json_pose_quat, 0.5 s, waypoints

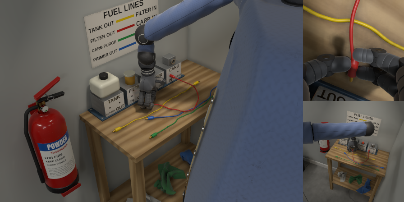R 595 -736 1, -1 -1 -100, -1 100 -1, 3, tips 0 -15 157, 15 8 159, -15 14 159. Base. Camera 64 424 919, 34 -75 -57, -92 -39 -4
{"arm": {"position": [0.595, -0.736, 0.001], "rotation": [0.005, 0.003, -1.000, 0.004], "gripper": 0.003, "thumb": [0.000, -0.015, 0.157], "index": [0.015, 0.008, 0.159], "middle": [-0.015, 0.014, 0.159]}, "base": [0.000, 0.000, 0.000]}

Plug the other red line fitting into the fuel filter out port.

{"arm": {"position": [0.594, -0.736, 0.023], "rotation": [0.006, -0.006, -1.000, 0.003], "gripper": 0.000, "thumb": [0.000, 0.000, 0.148], "index": [0.015, -0.007, 0.151], "middle": [-0.015, 0.002, 0.153]}}
